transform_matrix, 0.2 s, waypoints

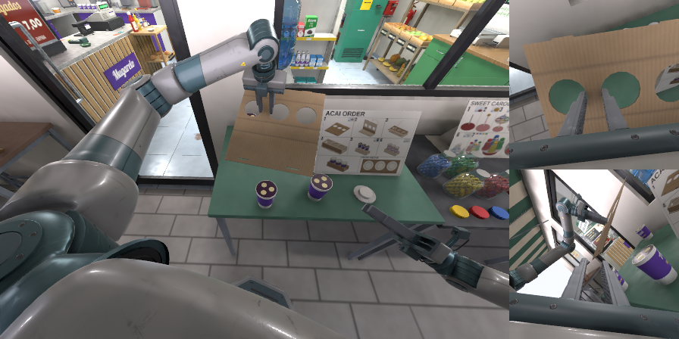R 462 -211 204, 28 94 20, 57 0 -82, 28. L 702 202 311, 40 5 -92, 12 -99 0, 30. Base. Head 21 50. Camera 127 27 670, 59 23 -77, 36 -93 0
right matrix: 0.770 0.574 0.277 0.462 -0.339 0.001 0.941 -0.211 0.540 -0.819 0.196 0.204; gripper: 0.028
left matrix: 0.909 0.120 0.398 0.702 0.108 -0.993 0.051 0.202 0.402 -0.004 -0.916 0.311; gripper: 0.030
base: 0.000 0.000 0.000
head: 0.369 0.878

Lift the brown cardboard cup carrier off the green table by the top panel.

right matrix: 0.771 0.574 0.277 0.462 -0.339 0.001 0.941 -0.211 0.540 -0.819 0.195 0.203
left matrix: 0.881 0.077 0.466 0.659 0.069 -0.997 0.034 0.100 0.468 0.002 -0.884 0.328; gripper: 0.020
